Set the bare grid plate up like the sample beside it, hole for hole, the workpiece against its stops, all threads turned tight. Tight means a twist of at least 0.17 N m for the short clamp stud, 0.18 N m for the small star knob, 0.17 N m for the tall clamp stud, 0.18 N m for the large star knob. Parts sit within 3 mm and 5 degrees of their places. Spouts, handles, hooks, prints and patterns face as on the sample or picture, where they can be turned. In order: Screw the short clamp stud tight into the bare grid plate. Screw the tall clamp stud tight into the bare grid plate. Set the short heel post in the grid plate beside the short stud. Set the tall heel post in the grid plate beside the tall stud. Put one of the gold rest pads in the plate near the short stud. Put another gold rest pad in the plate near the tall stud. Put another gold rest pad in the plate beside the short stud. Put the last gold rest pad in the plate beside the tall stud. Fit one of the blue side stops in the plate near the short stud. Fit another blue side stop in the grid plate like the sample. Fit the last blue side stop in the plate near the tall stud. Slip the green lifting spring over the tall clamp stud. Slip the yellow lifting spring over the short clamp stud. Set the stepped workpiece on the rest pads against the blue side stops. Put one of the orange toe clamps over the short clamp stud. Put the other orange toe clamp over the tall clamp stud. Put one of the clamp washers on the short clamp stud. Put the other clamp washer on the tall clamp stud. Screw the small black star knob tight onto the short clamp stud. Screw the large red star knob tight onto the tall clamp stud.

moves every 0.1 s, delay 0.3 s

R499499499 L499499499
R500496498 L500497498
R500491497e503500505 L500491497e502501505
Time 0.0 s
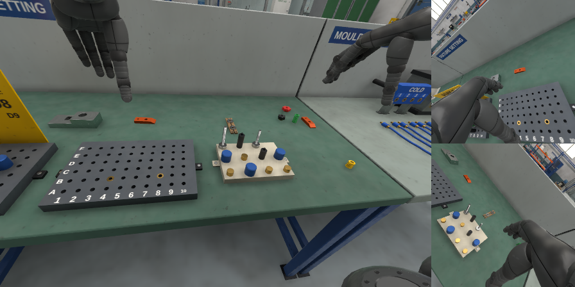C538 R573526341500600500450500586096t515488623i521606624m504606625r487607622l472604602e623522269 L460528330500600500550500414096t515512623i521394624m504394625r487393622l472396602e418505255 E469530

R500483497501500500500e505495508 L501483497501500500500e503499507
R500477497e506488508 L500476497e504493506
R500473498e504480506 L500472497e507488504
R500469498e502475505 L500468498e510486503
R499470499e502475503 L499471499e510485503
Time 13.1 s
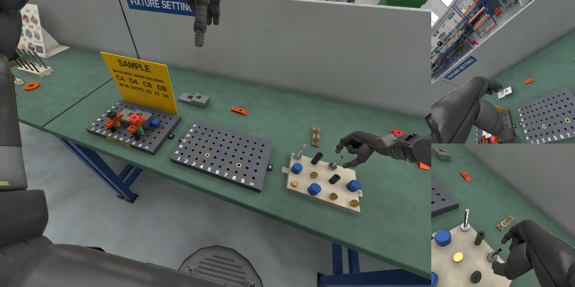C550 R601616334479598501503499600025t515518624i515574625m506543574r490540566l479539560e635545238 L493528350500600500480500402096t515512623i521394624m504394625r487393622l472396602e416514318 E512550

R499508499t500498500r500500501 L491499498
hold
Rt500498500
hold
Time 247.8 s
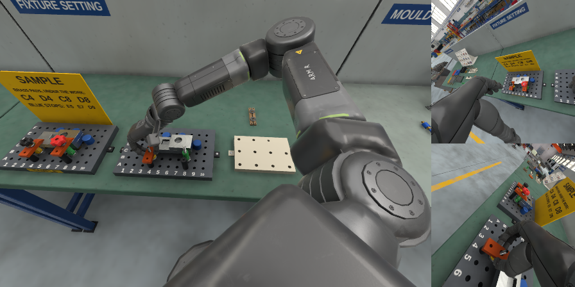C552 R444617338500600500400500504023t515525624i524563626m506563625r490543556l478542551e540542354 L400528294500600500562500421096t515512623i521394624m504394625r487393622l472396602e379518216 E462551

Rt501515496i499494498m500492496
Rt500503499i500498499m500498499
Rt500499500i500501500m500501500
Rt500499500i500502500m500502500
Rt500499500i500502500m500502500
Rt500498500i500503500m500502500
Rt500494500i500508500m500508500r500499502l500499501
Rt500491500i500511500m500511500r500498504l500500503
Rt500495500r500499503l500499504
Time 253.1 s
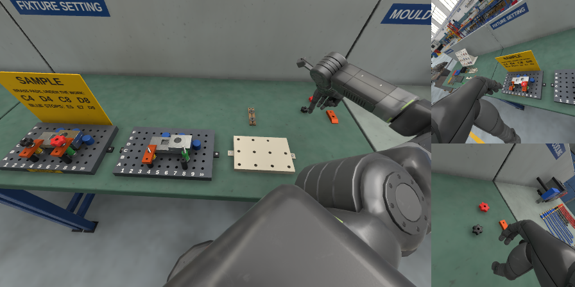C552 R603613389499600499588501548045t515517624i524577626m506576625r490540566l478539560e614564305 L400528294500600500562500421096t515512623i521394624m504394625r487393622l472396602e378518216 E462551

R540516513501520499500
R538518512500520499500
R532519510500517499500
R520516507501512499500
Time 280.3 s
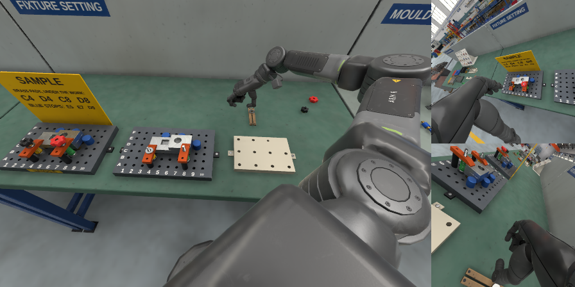C552 R529619397500600499400500505025t517519606i517574607m506544574r490540566l478539559e592551336 L400528294500600500562500421096t515512623i521394624m504394625r487393622l472396602e378517215 E462551

R509518506
R501509500
hold
hold
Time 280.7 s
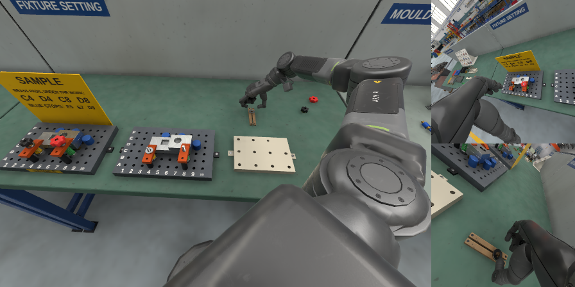C552 R542629406500600499400500505025t517519606i517574607m506544574r490540566l478539559e587554339 L400528294500600500562500421096t515512623i521394624m504394625r487393622l472396602e378517215 E462551

hold
R500500499
R499505499t500504500i500495500
R498509499
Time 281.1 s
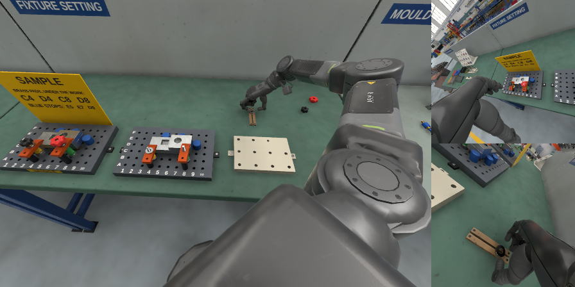C552 R542631406500600500400500505025t517519606i517574607m506544574r490540566l478539559e586555340 L400528294500600500562500421096t515512623i521394624m504394625r487393622l472396602e378517215 E462551

R498507499t500504500
Ri501495500
R499499499t500503500
Ri500495500
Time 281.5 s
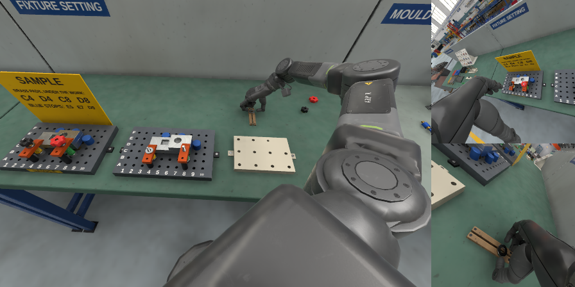C552 R542634406500600500400500505020t517522606i517570607m506544574r490540566l478539559e586556340 L400528294500600500562500421096t515512623i521394624m504394625r487393622l472396602e378517215 E462551

Rt500503500i500496500
Rt500503500i500496500
Rt501503500i501495500
Rt500501500i500498500
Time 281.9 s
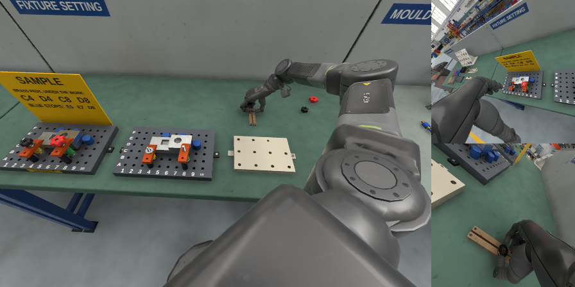C552 R542634406500600500400500505014t517525606i517565607m506544574r490540566l478539559e585556341 L400528294500600500562500421096t515512623i521394624m504394625r487393622l472396602e378517215 E462551

Rt500501499i500498499
R500497498t500504498i500496498m500500497r500500497l501500498
R500489498501502500500
R498479497501504500500t500505498i501494498m500500497r500500497l501501497
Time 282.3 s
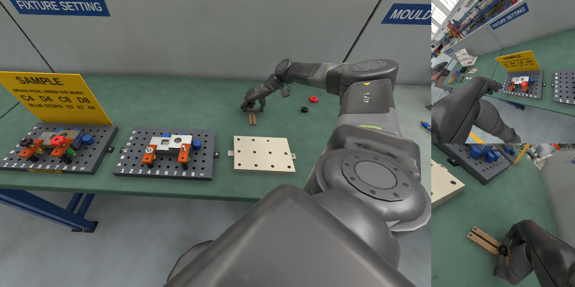C552 R542634406500600500400500505012t517527607i518563608m506544574r490540566l478539559e585556341 L400528294500600500562500421096t515512623i521394624m504394625r487393622l472396602e378517215 E462551

R492470492500510500500m500500497r500500497l501501497
R485466484500516500500m500500497r500500497
R478467476500520500500m500500497r500500497l500500498
R473471471500520500500i501493497m500500497r500500497l500500498
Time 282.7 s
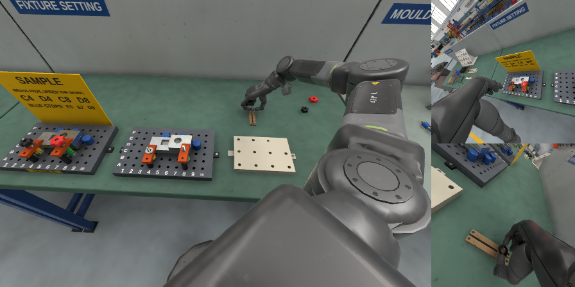C552 R541631406500600500400500507011t517528607i518564608m506544571r490540563l479539557e588555339 L400528294500600500562500421096t515512623i521394624m504394625r487393622l472396602e378517215 E462551

R470476469500520500500
R469480468500520501500m500500497r500501497l500501498
R468482468500521501500
R468485467499521500500m500500497l500501498
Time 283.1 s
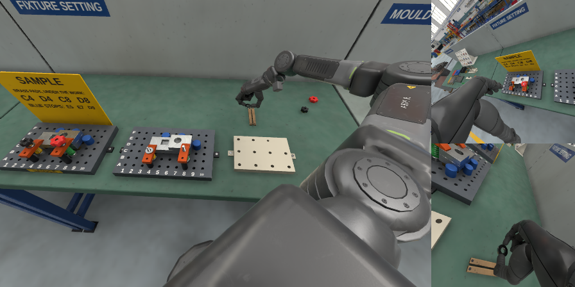C552 R533618397501600500406500533011t517528607i517564609m506544567r490540560l479540554e598551331 L400528294500600500562500421096t515512623i521394624m504394625r487393622l472396602e378517215 E462551

R467486467499521500500
R468488466499520500500m500501498r500501499l500501499
R467488466500520501500
R467489467500521500500
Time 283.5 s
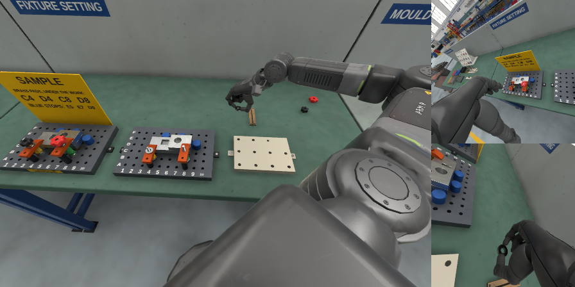C552 R520612384500600500418500558011t517528607i517564609m506544564r490541557l478541552e602551326 L400528294500600500562500421096t515512623i521394624m504394625r487393622l472396602e378517216 E462551

R466490467500521500500i501493496r499501499e478494522 Le500500499
R466491467500521500500e471491527
R467492467500521500500e464489530
R467494466499521500500e455490534
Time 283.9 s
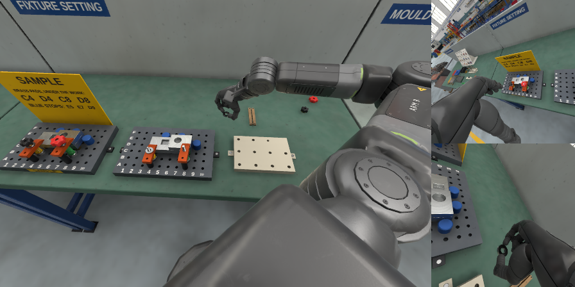C551 R508608372500600500437500578011t517528607i517564609m506545562r490541557l478542551e600551329 L400528294500600500562500421096t515512623i521394624m504394625r487393622l472396602e378517216 E462551

R467494466500521500500e445487534
R467494466500521500500e438488533
R467496465500521500500e429489529
R466498465499520500500
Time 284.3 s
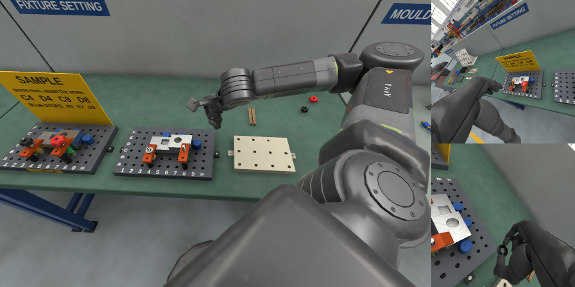C552 R495605359500600500461500592011t517528607i518564608m506545562r490542556l478542551e586547340 L400528294500600500562500421096t515512623i521394624m504394625r487393622l472396602e378517216 E462551

R467501466500520500500
R470502469500519500500
R478507476500514500500e446498504
R487509486499509500500e466494500
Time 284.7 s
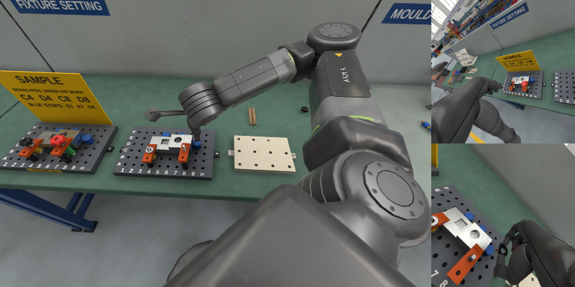C552 R483603345500600500487500599011t517528607i518564608m506545562r490542556l478542551e561543352 L400528294500600500562500421096t515512623i521394624m504394625r487393622l472396602e379517216 E462551

R496507494500505500500e483493499
Re495497500
R501500499
hold
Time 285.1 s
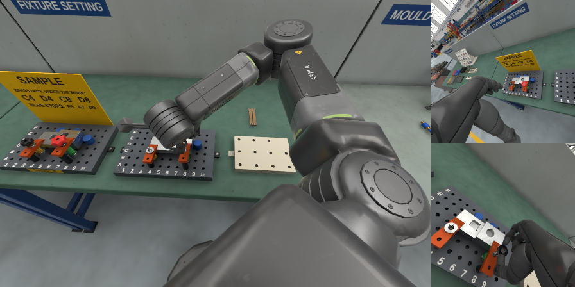C551 R475607338500600500505500600011t517528607i518564608m506545562r490542556l478542551e539543354 L400529294500600500562500421096t515512623i521394624m504394625r487393622l472396602e379517216 E462551

hold
R501500500
R502502500
R502504500
R502504499
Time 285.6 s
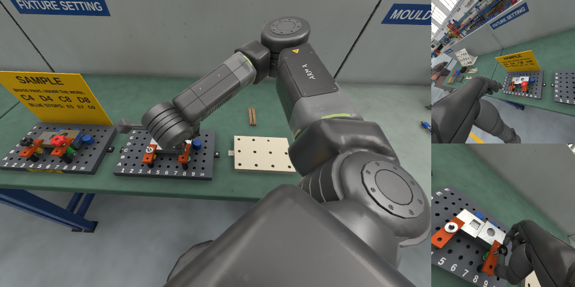C552 R475607337500600500505500600011t517528607i518564608m506545562r490542556l478542551e536541354 L400528294500600500562500421096t515512623i521394624m504394625r487393622l472396602e379517216 E462551

R501503499
R500503499
R500504500
R501505500
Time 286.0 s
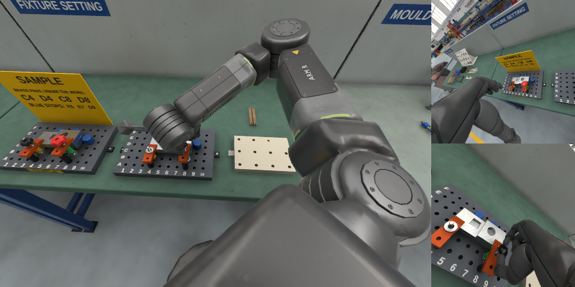C552 R475609338500600500505500600011t517528607i518564608m506545562r490542556l478542551e537542354 L400528294500600500562500421096t515512623i521394624m504394625r487393622l472396602e379517216 E462551

R501505499
R501505499
R500505499t498504498r500501500
R501505500
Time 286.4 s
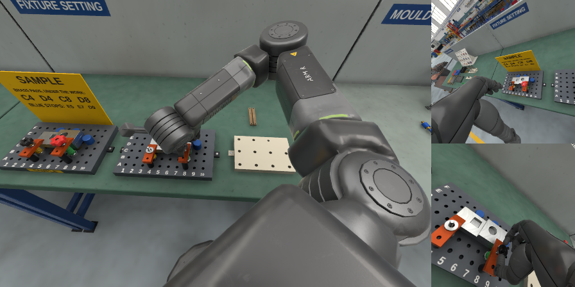C552 R475611338500600500505500600011t517528607i518564608m506545562r490542556l478542551e537543354 L400528294500600500562500421096t515512623i521394624m504394625r487393622l472396602e379517216 E462551

R501505499
R501503499
R500502499
hold
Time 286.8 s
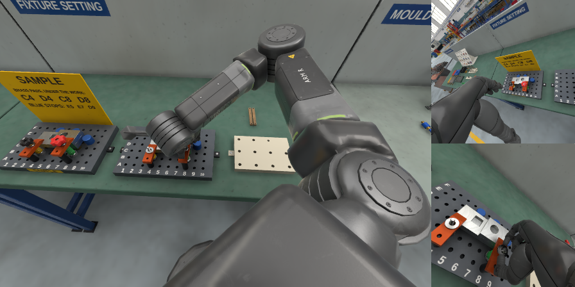C552 R475613338500600500505500600011t516528607i518564608m506545562r490543556l478542551e536545354 L400528294500600500562500421096t515512623i521394624m504394625r487393622l472396602e379517216 E462551

hold
hold
Rt501502499i501496499
R501498499t500500499i500499500
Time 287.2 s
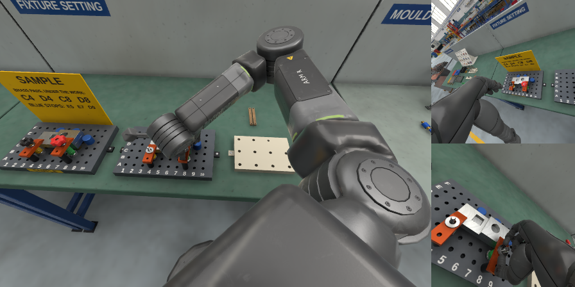C552 R475614338500600500505500600011t516528607i518564608m506545562r490543556l478542551e536546354 L400528294500600500562500421096t515512623i521394624m504394625r487393622l472396602e379517216 E462551

Rt500499500i500501500
R501497500t499498500i499502500
R501489500t499497500i499503499
R501479500t500494500i499507500m500499504r500499502l501498502e504487500
R501473499i499507500m500499506r500498506l500499503e505483499
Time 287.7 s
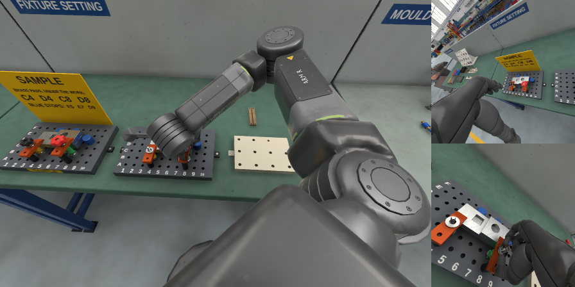C552 R475614337500600500505500600012t516527607i518564609m506545562r490543556l478542551e536546354 L400528294500600500562500421096t515512623i521394624m504394625r487393622l472396602e379517216 E462551

R501474499t501497499m500501507r500499505l501498506e505483499
R501484498t501499499i500503499m500500506r500499503l500500504
R500492499m500500505r500500502l500500502
Rm500499504r500500502l500500502
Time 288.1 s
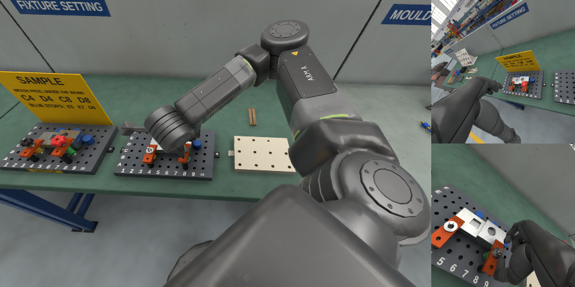C551 R475608338500600500505500600020t515522607i517570608m506544566r490541558l478540553e537542354 L400528294500600500562500421096t515512623i521394624m504394625r487393622l472396602e379517215 E462551

Rr500501503
Rm500500502r500500502
Rt500499501i499501502m500500501
Rt501495509i498507511
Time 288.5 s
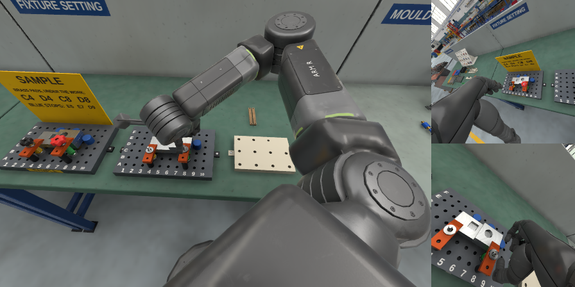C552 R475604337500600500505500600022t516521606i517573607m506544573r490541562l478540557e538539354 L400528294500600500562500421096t515512623i521394624m504394625r487393622l472396602e379517216 E462551

Rt501484516i498519517
Rt500473516i499526514r500499501l500500501
Rt501473508i501521506
Rt498482501i501511500r500500501
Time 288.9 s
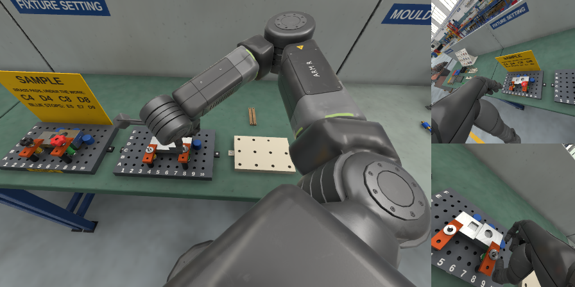C552 R475604337500600500505500600027t517518611i515578615m506544574r490541564l478540558e538539354 L400528294500600500562500421096t515512623i521394624m504394625r487393622l472396602e379517216 E462551

Ri501506499r500500501l501499501
Rt498497499
hold
R502497500t500508501i500497501
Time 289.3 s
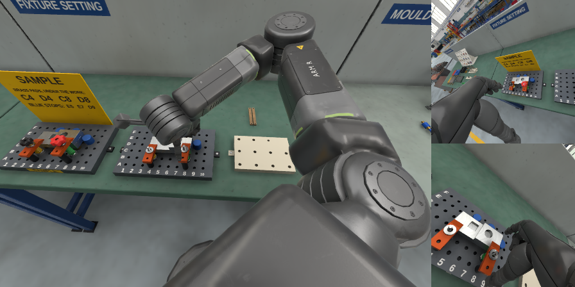C552 R475604337500600500505500600067t517491624i515602625m506544574r490540565l478540559e538539354 L400528294500600500562500421096t515512623i521394624m504394625r487393622l472396602e379517216 E462551

R505492502500501501500t500514501i500493501e508488499
R511487505500503501500t500517501i500488501e513481497
R525487512500505500500t499514500i499490500e529486497
R538491520499508500500t499514500e546497496
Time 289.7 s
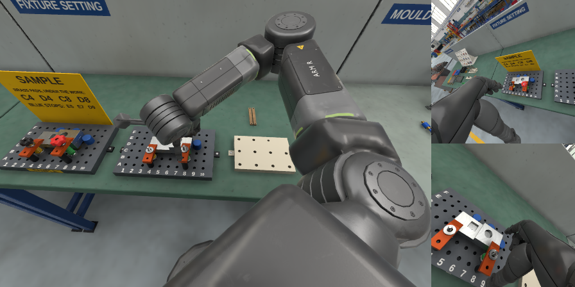C552 R475604338500600500505500600069t515490623i516604624m506544574r490540566l479539560e538539354 L400528294500600500562500421096t515512623i521394624m504394625r487393622l472396602e379517216 E462551

R549496526499509500500t500507500i500493499e559506493
R552498528500510500500t500507500i500489500e562507489
R554499529501510500500i500488500
R553501528500511500500t500504500i500499500l500500499
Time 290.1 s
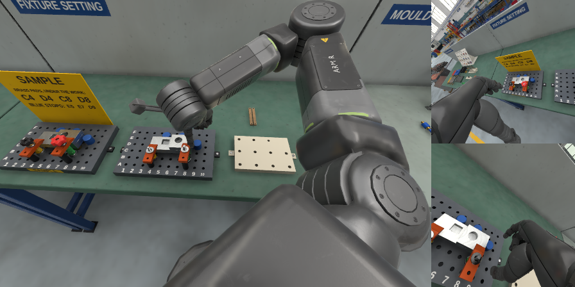C551 R486599344500600500513501599041t515511624i515590626m506544574r490540566l479539560e549534353 L400528294500600500562500421096t515512623i521394624m504394625r487393622l472396602e379517216 E462551

R553501528500511499500t501510500i501496500m500500497r500500497l500500498
R552502528500511499500t500498500i500499500m500499500r500501500l500501500
R552503529501510499500t500501500i500493499m500500499r500500499l500500499
R553504529501510500500t500496500i500499500m500500502r500500502l500500501
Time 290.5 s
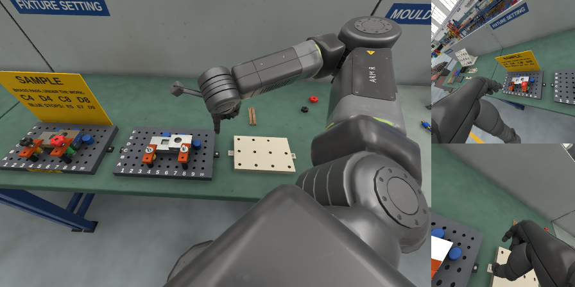C552 R506600355499600499527501596032t515516624i515581626m506544574r490540566l479539560e573539347 L400528294500600500562500421096t515512623i521394624m504394625r487393622l472396602e378517215 E462551

R553504529501511500500t500499500
R552504528500511500500r500500501
R551505528500511499500
R551506528500510499500
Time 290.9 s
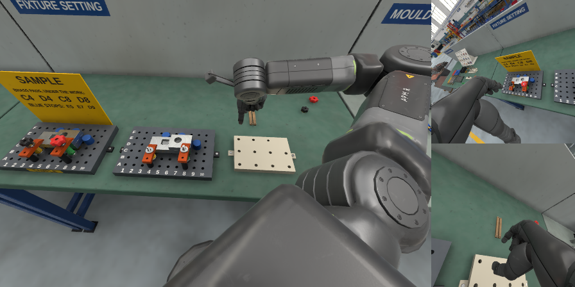C552 R527601366499600500540501592028t515517624i515577625m506544574r490540566l479539559e593546335 L400528294500600500562500421096t515512623i521394624m504394625r487393622l472396602e378517216 E462551

R551506529501510500500
R552507528501510500500
R551507528501511499500e511509482
R551508528501511499500
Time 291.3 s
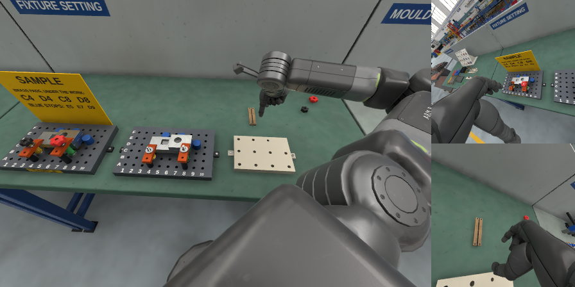C552 R547604378500600499553501585030t515516624i515578626m506544574r490540566l479539560e604552324 L400528294500600500562500421096t515512623i521394624m504394625r487393622l472396602e378517216 E462551

R550509529501511500500
R550511528500510500500
R550512528500510500500
R549513527500510499500
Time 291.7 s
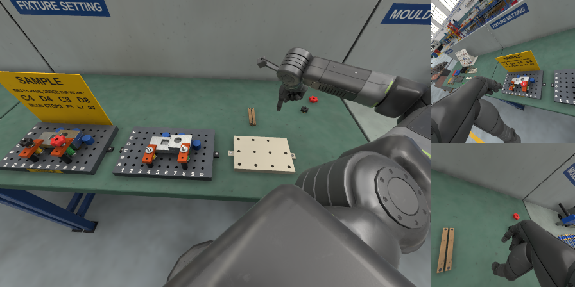C551 R568607389500600500565501576030t515516624i515578626m506544574r490540566l479539560e609556316 L400528294500600500562500421096t515512623i521394624m504394625r487393622l472396602e378517216 E462551

R549516527501511499500
R546519526501510499500
R541524524501510500500
R533526520501509500500
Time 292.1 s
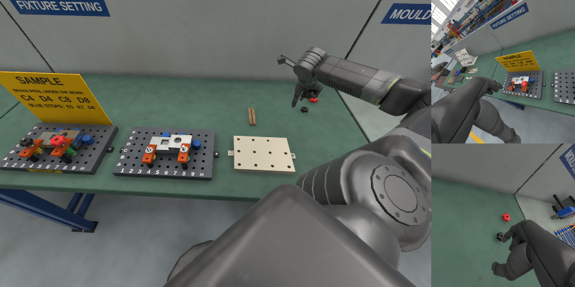C552 R588613400499600499574501567030t515516624i515578626m506544574r490540566l479539560e610555315 L400528294500600500562500421096t515512623i521394624m504394625r487393622l472396602e378517215 E462551

R519524512501506499500
R507519505501503499500
R500510500
R499503499500501500500
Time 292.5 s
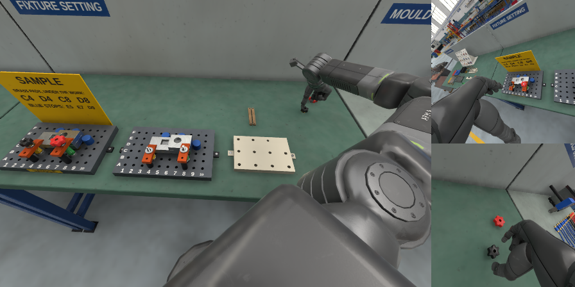C552 R603622409499600500583501556030t515516624i515578626m506544574r490540566l479539560e606553320 L400528294500600500562500421096t515512623i521394624m504394625r487393622l472396602e378517215 E462551

hold
hold
hold
hold
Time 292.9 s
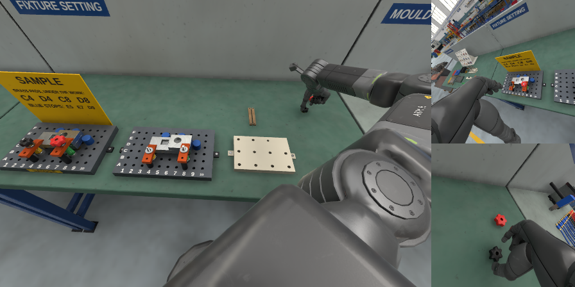C552 R604627410500600500584500555030t515516624i515578626m506544574r490540566l479539560e604553323 L400528294500600500562500421096t515512623i521394624m504394625r487393622l472396602e378517215 E462551

hold
R498498499
hold
R498498500
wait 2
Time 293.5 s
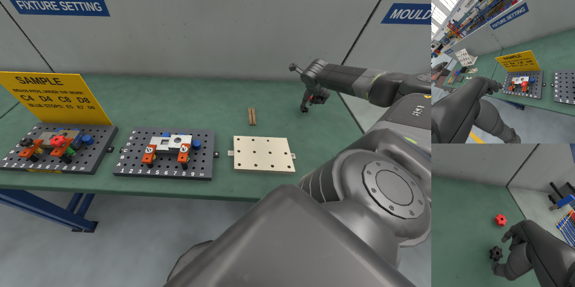C552 R604627410500600500584500555030t515516624i515578626m506544574r490540566l479539560e604553323 L400528294500600500562500421096t515512623i521394624m504394625r487393622l472396602e378517215 E462551

R500500499t500501500i500499500
R500504498t500505500i500495500
R500509498500501500500
R500509498500502500500t500505500i500495500
R500507499t500504500i500495500
